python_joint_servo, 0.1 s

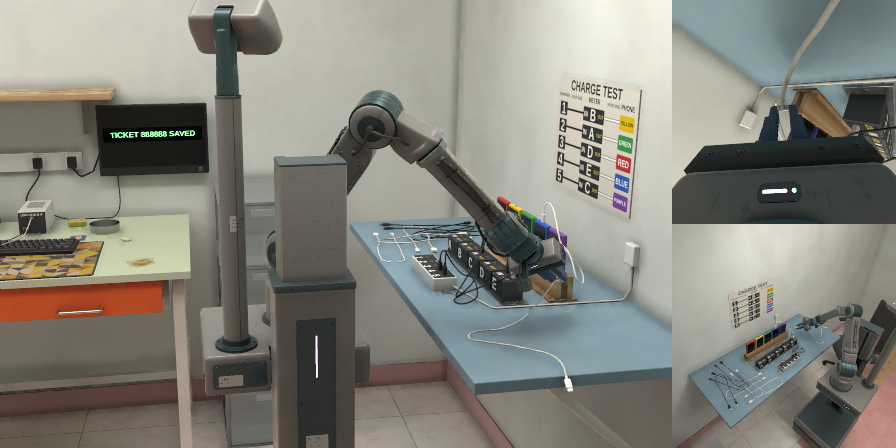R joints 144 30 30 112 74 30 25, -90 -561 92, 37 -72 -59, 60 67 -44, 15. Torso joints 410. Base. Camera -1716 242 670, 95 -18 -25, -18 -98 0
arm.servo_j([2.521, 0.522, 0.532, 1.956, 1.285, 0.532, 0.444])
arm.gripper.move(0.015)
torso.move(0.410)
base.move(0.000, 0.000, 0.000)

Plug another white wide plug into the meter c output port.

arm.servo_j([2.528, 0.391, 0.532, 2.032, 1.213, 0.533, 0.332])
arm.gripper.move(0.000)
base.move(0.000, 0.000, -0.001)
